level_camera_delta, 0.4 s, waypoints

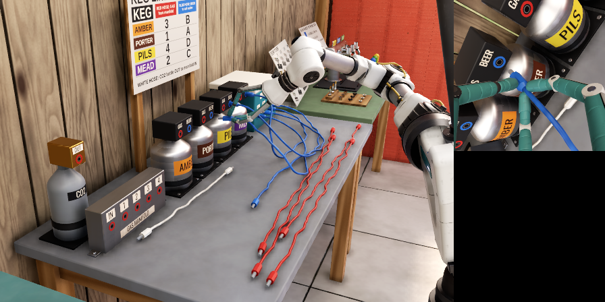R 29 463 1408, -69 64 32, 58 77 -27, 14, tips 0 -24 200, 10 -3 195, -6 -4 195. Base. Camera 643, 0 37 93, 100 0 0

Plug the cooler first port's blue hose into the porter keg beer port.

R483499505506504512507t500503499i483499494m524491487 B500500500
